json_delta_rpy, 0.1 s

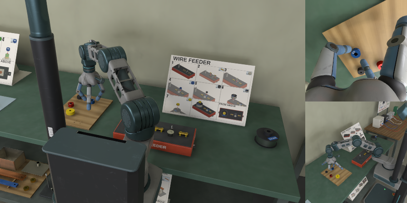R 579 382 39, 0 0 -100, -34 94 0, 44, tips 0 -31 157, 124 0 138, 0 31 157, -124 0 138. Base. Camera -602 -228 816, 83 19 -52, 25 -97 5

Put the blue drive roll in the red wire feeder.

{"arm": {"position": {"x": 0.2, "y": 0.4, "z": -3.4}}}
